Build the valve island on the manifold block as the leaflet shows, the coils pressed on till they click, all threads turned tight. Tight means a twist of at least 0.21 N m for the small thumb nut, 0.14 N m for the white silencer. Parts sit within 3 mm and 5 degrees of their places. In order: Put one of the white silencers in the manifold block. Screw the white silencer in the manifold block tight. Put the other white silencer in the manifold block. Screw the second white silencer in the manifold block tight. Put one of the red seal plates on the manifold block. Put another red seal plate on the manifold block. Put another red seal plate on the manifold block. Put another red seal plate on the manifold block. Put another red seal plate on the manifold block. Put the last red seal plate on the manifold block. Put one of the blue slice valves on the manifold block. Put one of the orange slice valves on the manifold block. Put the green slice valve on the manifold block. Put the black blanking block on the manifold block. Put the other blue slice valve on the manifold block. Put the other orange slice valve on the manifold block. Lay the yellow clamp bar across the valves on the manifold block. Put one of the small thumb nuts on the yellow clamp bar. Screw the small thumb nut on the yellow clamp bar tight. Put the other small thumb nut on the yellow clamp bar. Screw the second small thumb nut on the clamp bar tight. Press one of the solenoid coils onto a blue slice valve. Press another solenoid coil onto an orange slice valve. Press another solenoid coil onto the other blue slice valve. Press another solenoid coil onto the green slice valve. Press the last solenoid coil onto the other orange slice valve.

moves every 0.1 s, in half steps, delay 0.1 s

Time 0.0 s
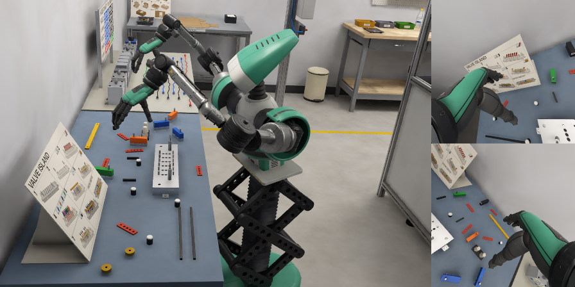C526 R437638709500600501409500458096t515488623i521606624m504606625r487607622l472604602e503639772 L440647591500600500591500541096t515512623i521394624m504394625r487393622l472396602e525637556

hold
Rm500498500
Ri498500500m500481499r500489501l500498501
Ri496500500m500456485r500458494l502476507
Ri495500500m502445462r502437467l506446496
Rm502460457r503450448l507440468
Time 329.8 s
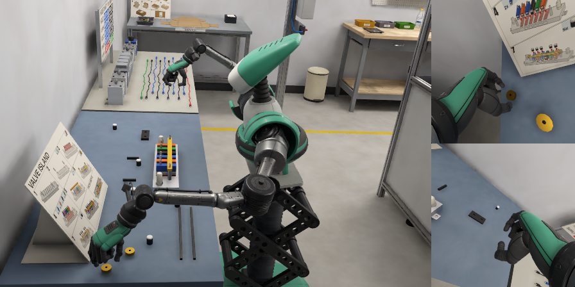C526 R464667744500600500400500491016t517525606i517568608m507544574r490540566l479539559e556661776 L436711493500600500590500544026t515481625i515425625m506456575r490460566l479461560e541670522

hold
R500498500
hold
hold
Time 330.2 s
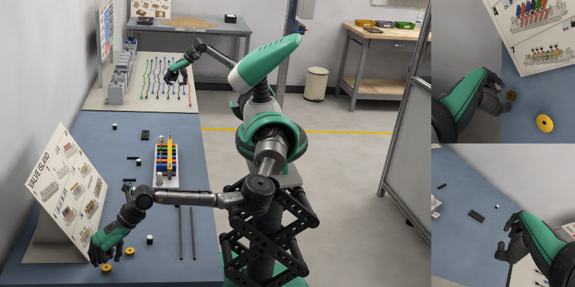C526 R464666745500600500400500491016t517525606i517568608m507544574r490540566l479539559e556661775 L436711493500600500590500544026t515481625i515425625m506456575r490460566l479461560e540670522

hold
L499506504
L499514507
L497522506
L499524501
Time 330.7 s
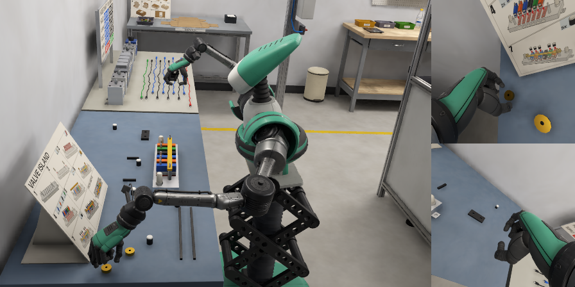C526 R464666745500600500400500491016t517525606i517568608m507544574r490540566l479539559e556661775 L436713493500600500590500544026t515481625i515425625m506456575r490460566l479461560e541670522

R500500500 L500522500
L501514499
L500506500499500501500
hold
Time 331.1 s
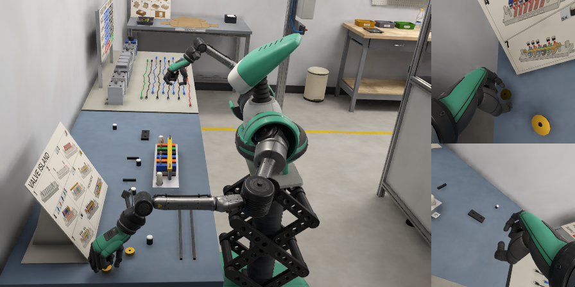C526 R464666745500600500400500491016t517525606i517568608m507544574r490540566l479539559e556661775 L436717493500600500590500544026t515481625i515425625m506456575r490460566l479461560e541671522

hold
Lt500496500i500502500
Lt500493500i500505500
hold
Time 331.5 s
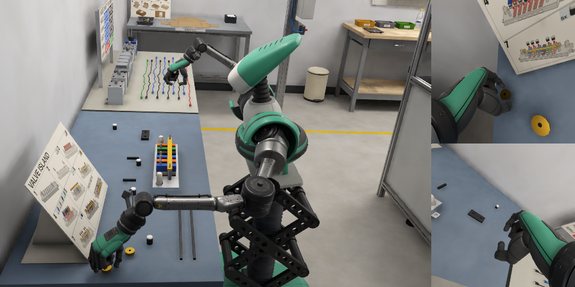C526 R464666745500600500400500491016t517525606i517568608m507544574r490540566l479539559e556661775 L436717494500600500590500544024t515479625i515426625m506456575r490460566l479461560e541671522

Lt500494500i500505500
Lt500495500i500505500
Lt500495500i500505500
Lt500495500i500505500
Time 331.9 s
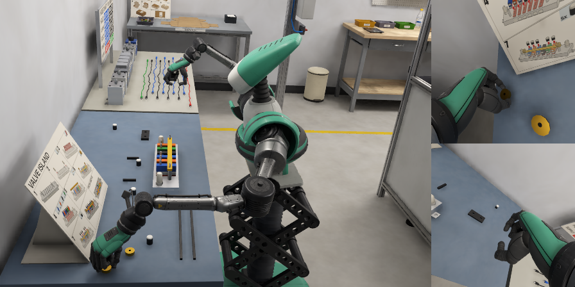C526 R464666745500600500400500491016t517525606i517568608m507544574r490540566l479539559e556661775 L436717494500600500590500544013t515472625i515432625m506456575r490460566l479461560e541671522

Lt500498499i500502499
Lt501492498i501507498m500500498r500500498l500500498
Lt501487496i501512497m500500497r500500497
L500498500t501485495i501514496m500500497r500500497l501500497
L501484501i502514496m500500497r500500497
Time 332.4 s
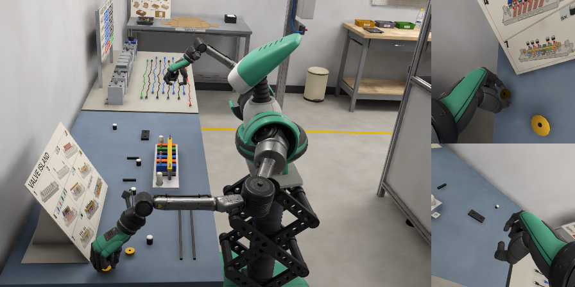C526 R464666745500600500400500491016t517525606i517568608m507544574r490540566l479539559e556661775 L436717493500600500590500544011t515471625i515433625m506456573r490460565l479461558e541671522

L501468501t501486496m500500497r500500497l501499497
L500462500m500500497r500500497
L500466500m500500497r500500497l500500498
L500480500m500500497r500500497l500500498
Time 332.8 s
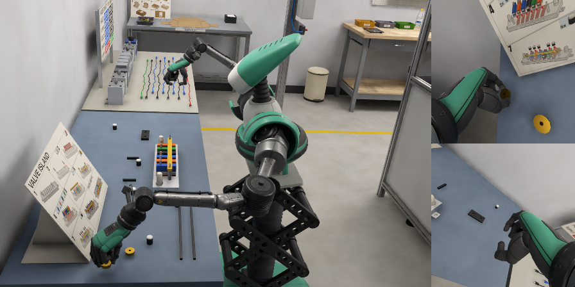C526 R464666745500600500400500491016t517525606i517568608m507544574r490540566l479539559e556661775 L436712494500600500590501544010t515470624i516433625m507456569r490460561l479460555e541670522

hold
Lm500500497r500499498l500499498
hold
L502498504500502500500
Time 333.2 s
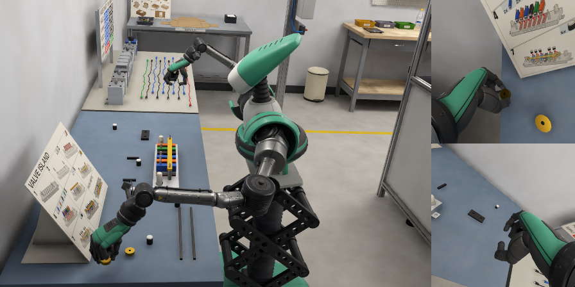C526 R464666745500600500400500491016t517525606i517568608m507544574r490540566l479539559e556661775 L436710494500600500590500544010t515470624i516434625m507456565r490459558l479459552e541670522

L507494522500508500500m500499498r499499499l500499499
L513490545500518500500
L522484574500530500500
L527478598501538499500r500498499
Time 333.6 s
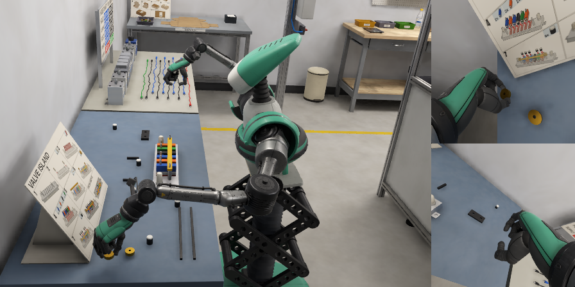C526 R464667745500600500400500491016t517525606i517568608m507544574r490540566l479539559e556661775 L438709500500600499593501536011t515470624i516434625m507455563r490459557l478458551e543669521

L532476613501544499500
L534476617501546499500
L534476620501548499500
L534474620501548499500
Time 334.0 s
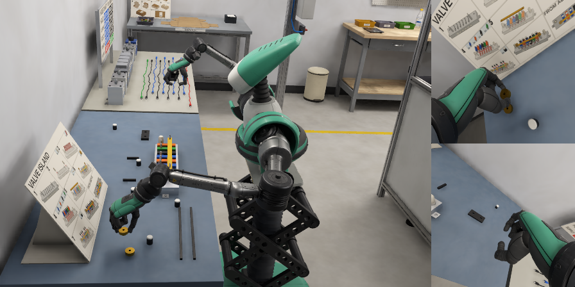C526 R464666745500600500400500491016t517525606i517568608m507544574r490540566l479539559e556661775 L445704523500600499600500505011t515470624i516434625m507455563r490457556l478458551e552664519

L534474620501548499500
L534476620503548500500
L534474620503546500500
L534474620501546499500
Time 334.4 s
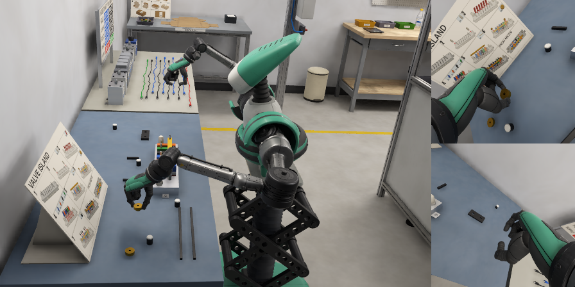C526 R464666745500600500400500491016t517525606i517568608m507544574r490540566l479539559e556661775 L452699548499600499596501471011t515470624i516434625m507455563r490457556l478458551e556661519

L533474622501548499500
L533474622501548499500e466512502
L533476622501548499500e455516505
L533474622501548499500
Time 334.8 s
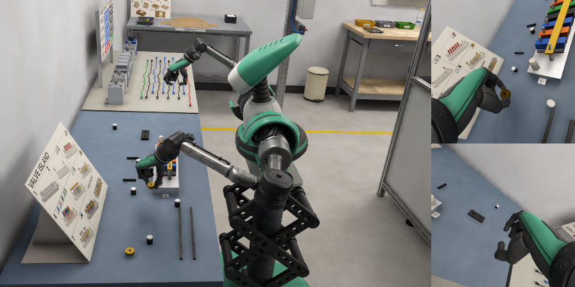C526 R464667745500600500400500491016t517525606i517568608m507544574r490540566l479539559e556661775 L459693574499600499580500441011t515470624i516434625m507455563r490457556l478458551e552662519

L533474622501548499500
L532474616501546499500
L529478605501542499500
L525484588501534499500
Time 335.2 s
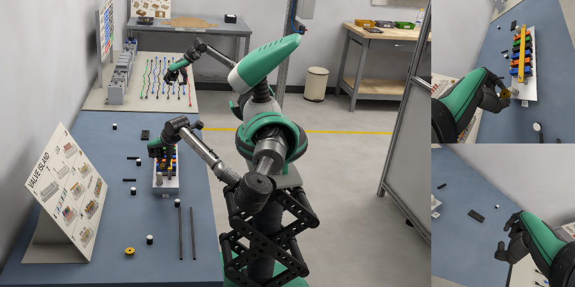C526 R464666745500600500400500491016t517525606i517568608m507544574r490540566l479539559e556661775 L467688598500600499556499417011t515470624i516434625m507455563r490457556l478458551e538668522

L519498563500524500500
L512510538500516500500
L505510518
L502504507503502500500
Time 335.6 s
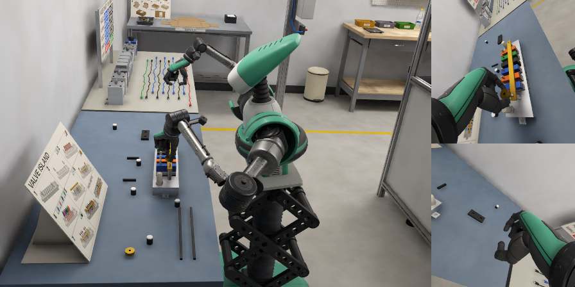C526 R464667745500600500400500491016t517525606i517568608m507544574r490540566l479539559e556661776 L470689610500600499542499409011t515470624i516434625m507455563r490457556l478458551e527672527

hold
hold
hold
L501502499
L504504498501500501500
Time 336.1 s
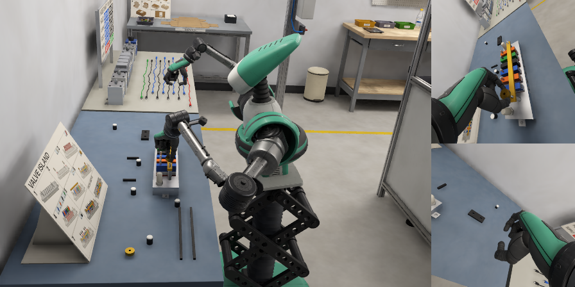C526 R464666745500600500400500491016t517525606i517568608m507544574r490540566l479539559e556661775 L470689611500600500541500409011t515470624i516434625m507455563r490457556l478458551e527672527

L506506500
L503508500
L500508500
L500508500
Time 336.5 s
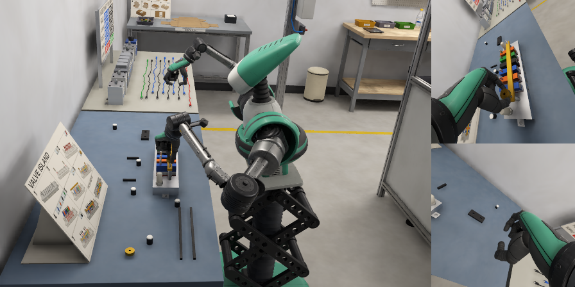C526 R464666745500600500400500491016t517525606i517568608m507544574r490540566l479539559e556661775 L471690610499600501541501409011t515470624i516434625m507455563r490457556l478458551e529672527

L500508500
L500508500
L500508500
L501508501
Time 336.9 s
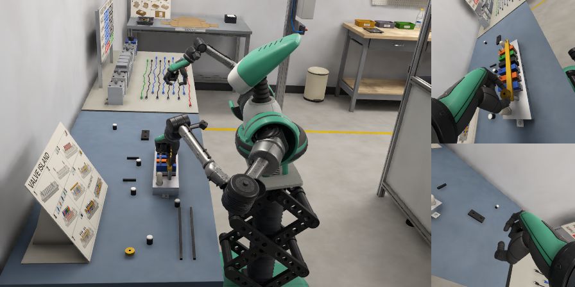C526 R464666745500600500400500491016t517525606i517568608m507544574r490540566l479539559e556661775 L471692610500600501541501409011t515470624i516434625m507455563r490457556l478458551e529673527

L501508501
L500508500
L500508500
L500508500
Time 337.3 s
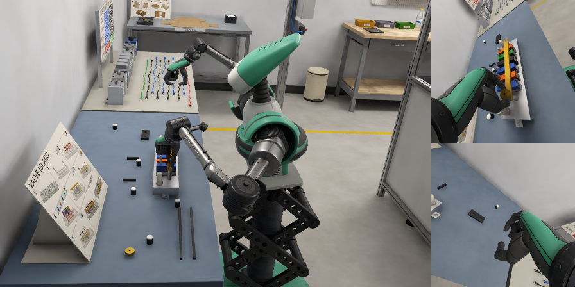C526 R464666745500600500400500491016t517525606i517568608m507544574r490540566l479539559e556661775 L471694610499600501541501409011t515470624i516434625m507455563r490457556l478458551e530673526

L500498500
hold
Lt503486496
hold
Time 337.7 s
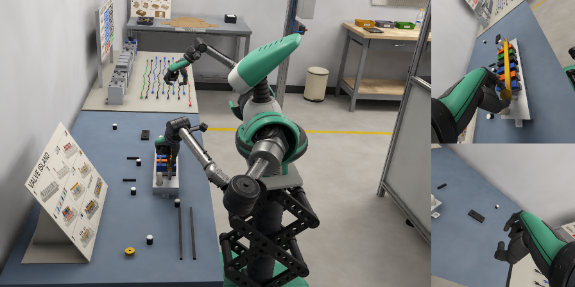C526 R464667745500600500400500491016t517525606i517568608m507544574r490540566l479539559e556661775 L471694610500600501541501409011t515471624i516434625m507455563r490457556l478458551e530673526

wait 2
Lt501487497i501512497m500500501r500500501l500500501
Lt500500499i500499500m500500502
Lt500505500i500495500m500500503r500501502l500501502
Lr500501502
Lt501503500i499497500m500500502r500501502l501501502
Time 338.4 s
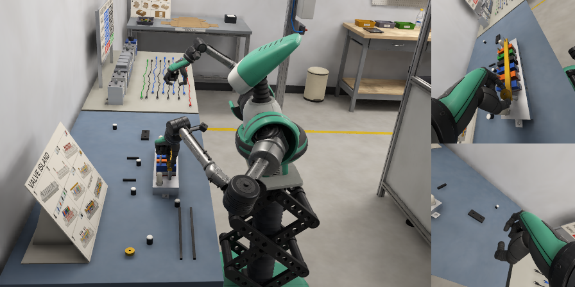C526 R464666745500600500400500491016t517525606i517568608m507544574r490540566l479539559e556661775 L471694610499600501541501409016t515474624i516431625m507455565r490458558l478459553e530673526

Lt502501500m500500502r500500502
Ll501500502
Lt501496500i500504500r500500501
Lt500488498i501512498m500500501r500500501
Lt500482496i502518496
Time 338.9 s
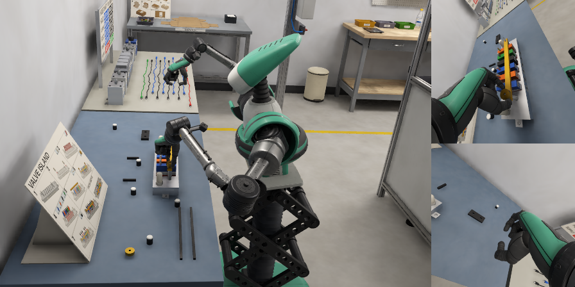C526 R464666745500600500400500491016t517525606i517568608m507544574r490540566l479539559e556661775 L471694610499600501541501409015t517473624i515431625m507455567r490458560l479459555e530673526

Lt497483496i503517496m500500501r500500501
Lt497484496m500500501
Lt497484496i504517495l500500501
Lt497483495m500500501
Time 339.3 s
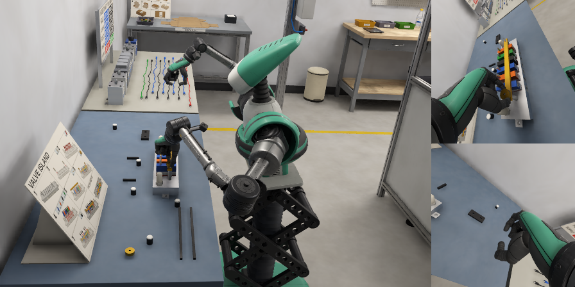C526 R464666745500600500400500491016t517525606i517568608m507544574r490540566l479539559e556661775 L471694610500600501541501409011t515471624i516434625m507455568r490458561l479459556e530673526

Lt497481495i504517494
Lt498480495i504518494
Lt499479496
Lt501479496i500518494
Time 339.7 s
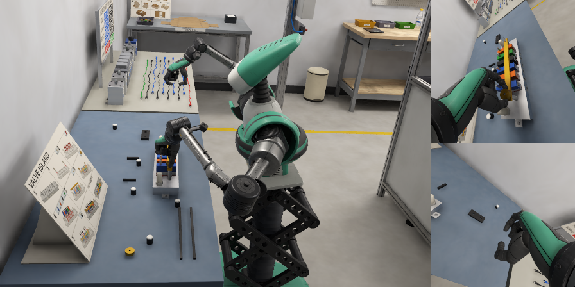C526 R464666745500600500400500491016t517525606i517568608m507544574r490540566l479539559e556661775 L471694610499600501541501409009t507469624i524437625m507455569r490458562l479459556e530673526

Lt504479497i499518495
Lt497496500i504503500
L499500501500502500500t496499500i504500500
Lt496501500i504497500
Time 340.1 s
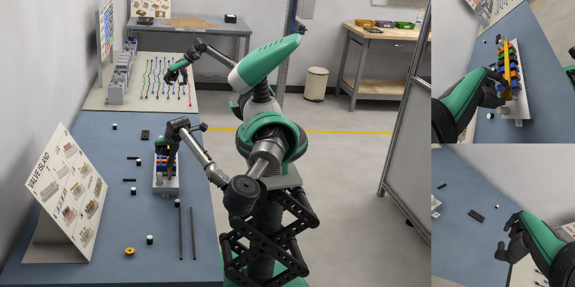C526 R464666745500600500400500491016t517525606i517568608m507544574r490540566l479539559e556661775 L471694610499600501541501409004t501466625i530440625m507455569r490458562l479459556e530673526

Lt499502500i501496500
Lt506506500i495493500
Lt513508500i487492500
Lt516507499i484494500
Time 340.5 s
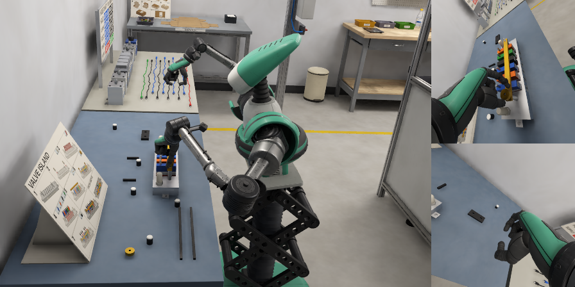C526 R464666745500600500400500491016t517525606i517568608m507544574r490540566l479539559e556661776 L471694610499600501541501409010t502470625i528434625m507455569r490458562l479459556e530673526

Lt513501499i489499500
Lt507493498i496507499
Lt502485497i501515497
Lt501481496i502518496
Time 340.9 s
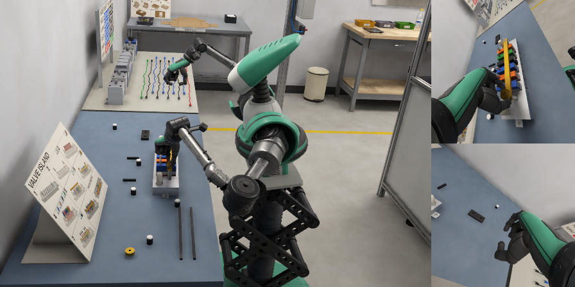C526 R464666745500600500400500491016t517525606i517568608m507544574r490540566l479539559e556661776 L471694610499600501541501409013t516472624i515433625m507455569r490458562l479459556e530673526

Lt497483496
Li503517495
Lt497482495i504517494
Li505517494
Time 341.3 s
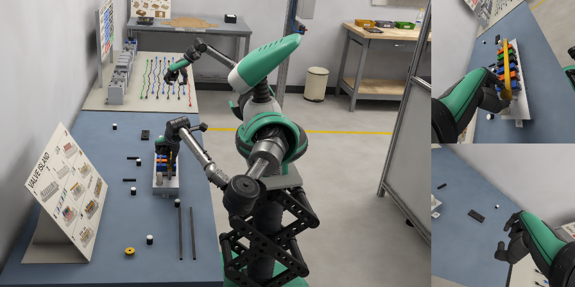C526 R465666745500600500400500491016t517525606i517568608m507544574r490540566l479539559e556661775 L471694610499600501541501409012t514471625i516434625m507455569r490458562l479459556e530673526

Lt498480495i505517494
L500500500t499479495i504518494
Lt500478496i502518495
Lt502478496i499518495
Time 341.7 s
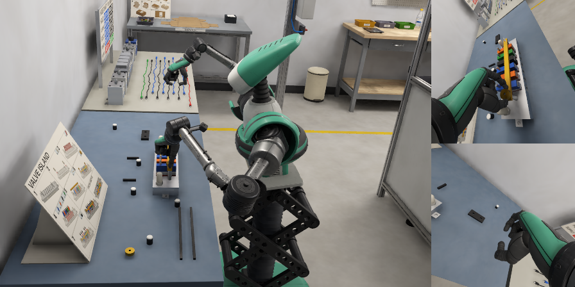C526 R464666745500600500400500491016t517525606i517568608m507544574r490540566l479539559e556661775 L471694610500600501541501409008t506469624i525437625m507455569r490458562l479459556e530673526

Li497517495
Lt497498500i503500500
Lt496501500i504497500
Lt497502500i503495500
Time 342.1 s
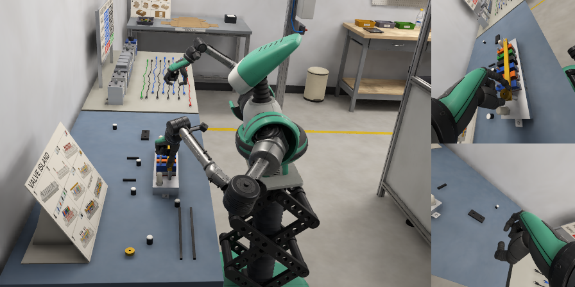C526 R465666745500600500400500491016t517525606i517568608m507544574r490540566l479539559e556661775 L471694610499600501541501409004t500466625i530441625m507455569r490458562l479459556e530673526

Lt503504500i498493500
Lt510507500i490492500
Lt516507500i485493500
Lt514504500i486497500
